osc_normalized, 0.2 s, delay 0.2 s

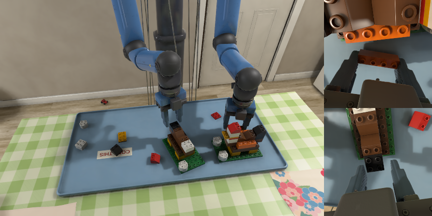R 459 -65 110, 11 4 -99, 34 -94 0, 42. L 453 182 38, 0 1 -100, -27 -96 -1, 62. Base. Camera 975 -134 674, -72 5 -69, 10 99 -4

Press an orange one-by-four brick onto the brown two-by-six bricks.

[-0.088, -0.284, 0.001, -0.043, -0.004, 0.238, 0.10, -0.042, -0.166, 0.069, -0.008, 0.009, -0.189, -0.12, 0.000, 0.000, 0.000]
